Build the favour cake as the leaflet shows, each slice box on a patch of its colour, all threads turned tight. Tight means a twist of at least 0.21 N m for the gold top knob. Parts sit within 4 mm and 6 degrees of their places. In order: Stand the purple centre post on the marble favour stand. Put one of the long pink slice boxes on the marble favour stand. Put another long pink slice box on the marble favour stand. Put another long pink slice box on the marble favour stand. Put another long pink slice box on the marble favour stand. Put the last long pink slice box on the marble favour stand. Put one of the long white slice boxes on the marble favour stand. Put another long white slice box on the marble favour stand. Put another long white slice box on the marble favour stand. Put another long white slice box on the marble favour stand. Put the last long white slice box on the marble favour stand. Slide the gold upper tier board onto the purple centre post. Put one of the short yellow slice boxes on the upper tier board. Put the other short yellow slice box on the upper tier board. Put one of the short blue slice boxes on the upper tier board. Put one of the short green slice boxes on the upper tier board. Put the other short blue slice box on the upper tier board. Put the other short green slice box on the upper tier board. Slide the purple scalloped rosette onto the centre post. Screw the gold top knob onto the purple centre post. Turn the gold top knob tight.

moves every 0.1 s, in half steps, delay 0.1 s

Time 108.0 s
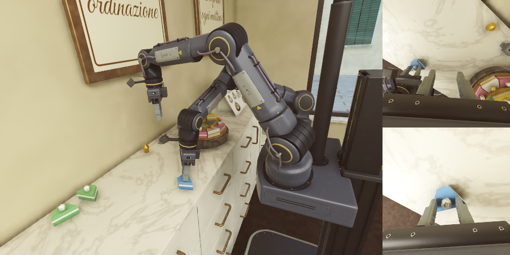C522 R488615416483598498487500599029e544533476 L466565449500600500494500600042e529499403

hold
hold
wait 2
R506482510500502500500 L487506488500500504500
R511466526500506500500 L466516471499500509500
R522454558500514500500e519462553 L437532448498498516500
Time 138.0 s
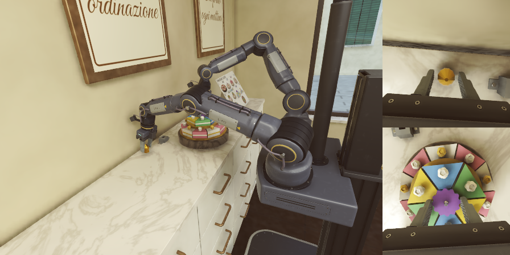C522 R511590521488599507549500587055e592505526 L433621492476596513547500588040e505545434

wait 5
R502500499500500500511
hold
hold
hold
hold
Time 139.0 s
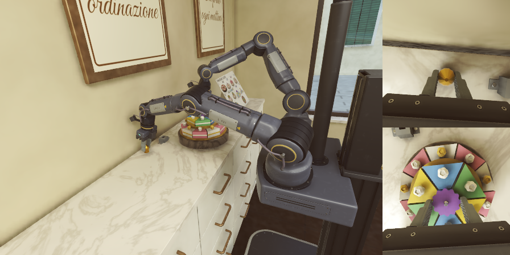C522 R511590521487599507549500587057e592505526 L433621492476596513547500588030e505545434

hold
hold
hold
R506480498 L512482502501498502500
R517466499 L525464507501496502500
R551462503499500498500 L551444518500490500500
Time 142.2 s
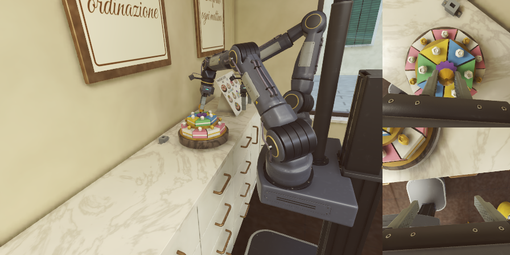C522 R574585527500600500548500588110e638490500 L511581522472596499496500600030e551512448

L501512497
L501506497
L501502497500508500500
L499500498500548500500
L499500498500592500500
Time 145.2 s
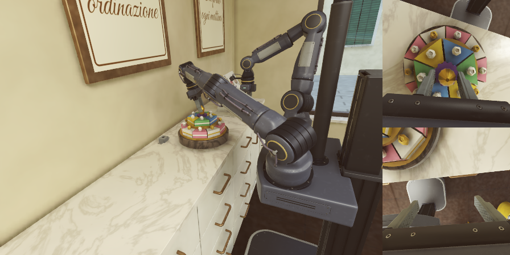C522 R574585528500600500548500588110e638490500 L512584522527596493476500403043e526540455

L500496496500404511500
L501498497498392512500
L499500498496388512500e500448459
L499500498494384511500
L499498498492384507500
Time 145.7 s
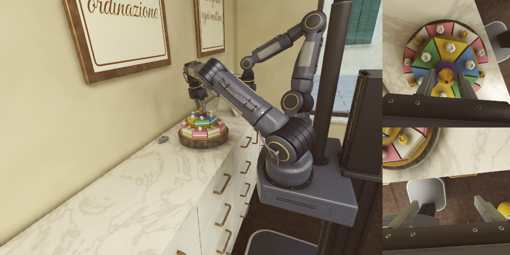C522 R574585527500600500548500588110e638490500 L511584522513599511561500421043e522524440

L499498498490386506500
L499498498489384505500
L500498496488382503500
L500498496488384498500
L500500496488382496500
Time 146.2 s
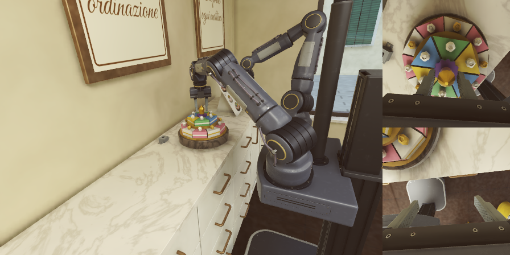C522 R574585527500600500548500588110e638490500 L511584522499600507599500512043e530517441

L500500496490384496500
L503500497494386496500
L503498497497384497500
L501498497499384498500
L501498497500386500500
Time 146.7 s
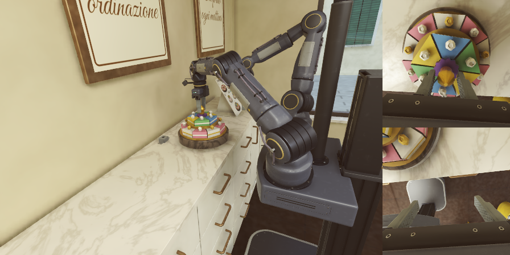C522 R574585527500600500548500588110e638490500 L511585522500600499540501591043e536519448

L500498496501384502500
L500498496501382502500
L501498497500384500500
L501498497500382500500
L501500497500386500500
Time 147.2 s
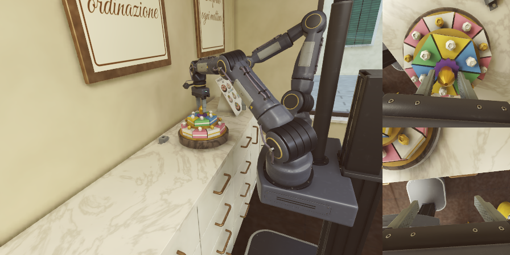C522 R574585527500600500548500588110e638490500 L511585521501600499441501581043e541518449

L501498497501410502460
L501498497501450502460
L501498497500486500460
hold
hold
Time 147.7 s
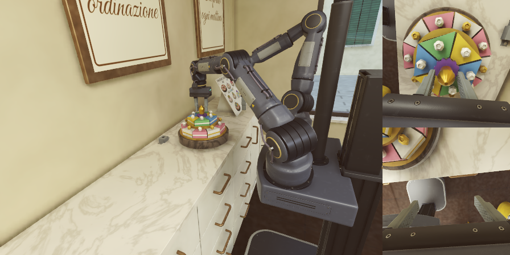C522 R574585527500600500548500588110e638490500 L511585522500600500409501541043e543518451

L501498497502502499462
hold
hold
hold
hold
L501498497501544502500
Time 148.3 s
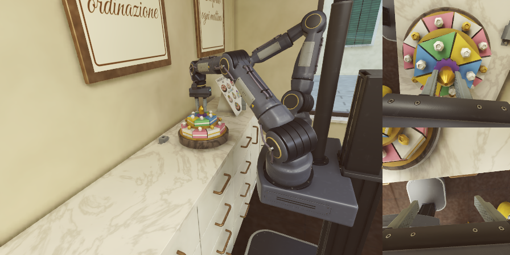C522 R574585527500600500548500588110e638490500 L511585522501600500409501541031e543518450

L501498497501590502500
L500498496501614502500
L500498496503616501500
L501498497502616499500e474504489
L501498497500616500500
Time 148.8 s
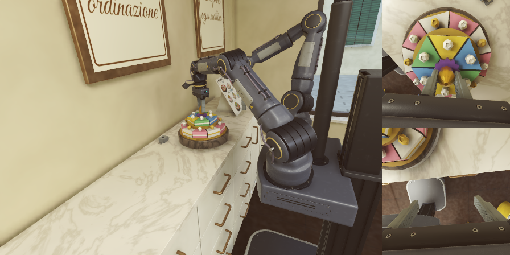C522 R574585527500600500548500588110e638490500 L511585521500600501468499595031e541517449

L501498497500616500500
L501498497500616500500
L501498497500614500500
L501498497502618499500
L501498497502614499500
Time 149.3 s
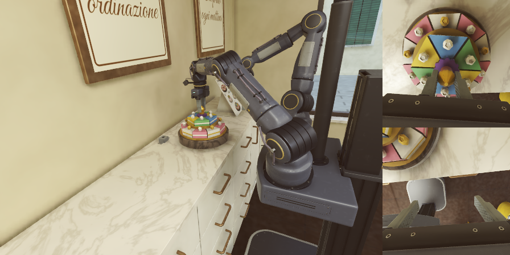C522 R574585527500600500548500588110e638490500 L511585521500600500565500576031e535519447

L501498497500616500500
L501498497500618500500
L501498497499616498500
L501498497499616498500
L503498497500618500500
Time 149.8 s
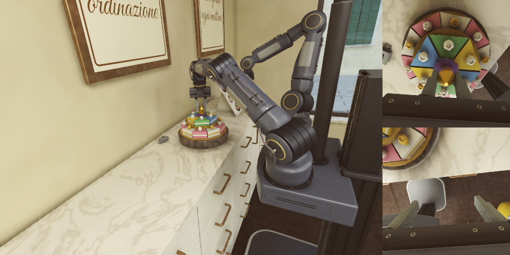C522 R574585527500600500548500588110e638490500 L511585522500600500598500483031e531521446

L503498497500616500500
L503498497500618500500
L500498496499618498500
L500498496499616498500
L500498496499614498500
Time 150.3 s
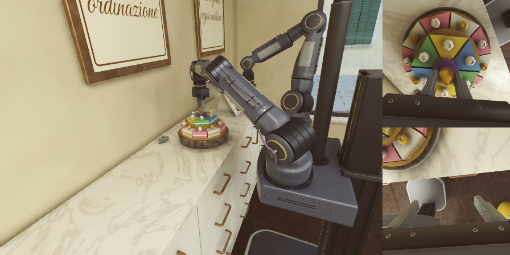C522 R574585527500600500548500588110e638490500 L511585522500600500535500406031e528523445

L502498495500610500513
L502498495500570500500
hold
hold
L501498497
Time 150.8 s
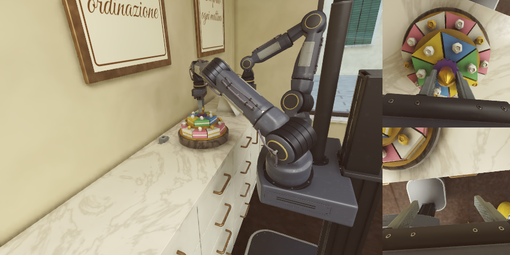C522 R574585527500600500548500588110e638490500 L511585521500600500473500404043e526524444

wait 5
L500498496
hold
hold
hold
L499498498500454500500e499504503
L500496500501408502500
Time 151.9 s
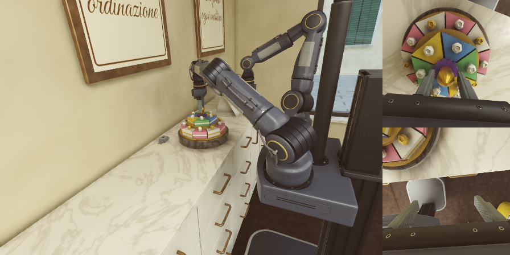C522 R574585527500600500548500588110e638490500 L511585521500600500474500403044e526525444

L501498497501386502500
L503496497500386500500
L501498497502386499500
L501498497500386500500
L501498497500384500500
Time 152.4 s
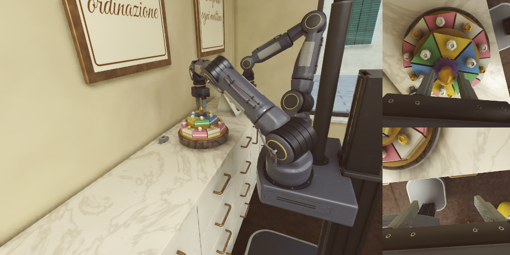C522 R574585527500600500548500588110e638490500 L511584522500600500562500421044e528523445

L501498497500382500500
L501498497500384500500
L500498496500384500500
L500498496501386502500
L501498497500386500500
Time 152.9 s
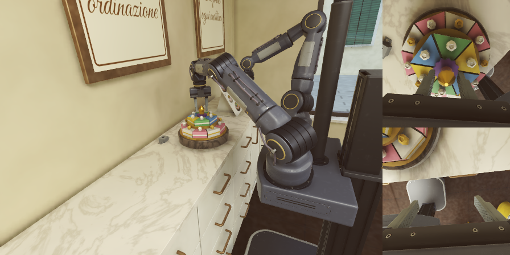C522 R574585527500600500548500588110e638490500 L511585522500600500599500514044e532521446

L501498497500386500500
L501500497500386500500
L501498497500386500500
L501498497500384500500
L501498497500384500500e510500503
